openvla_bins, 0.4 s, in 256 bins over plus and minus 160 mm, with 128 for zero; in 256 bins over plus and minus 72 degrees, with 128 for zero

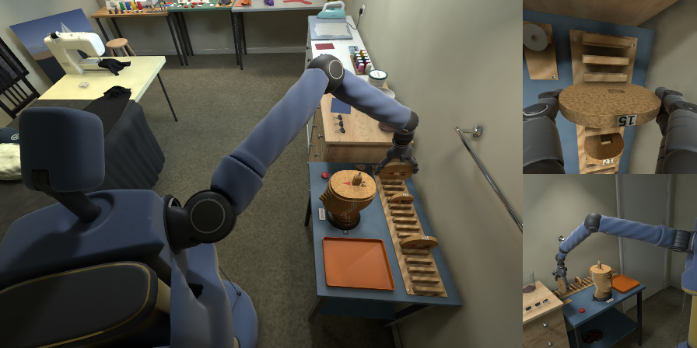R 683 -18 1230, 26 63 73, 96 -11 -25, 152, tips 0 -88 177, 15 87 178, -15 86 178. Base. Camera 1060, -5 -64 -77

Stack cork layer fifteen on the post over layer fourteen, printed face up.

94 82 76 128 128 128 230 128 128 128 128 128 128 128 128 128 128 128 128
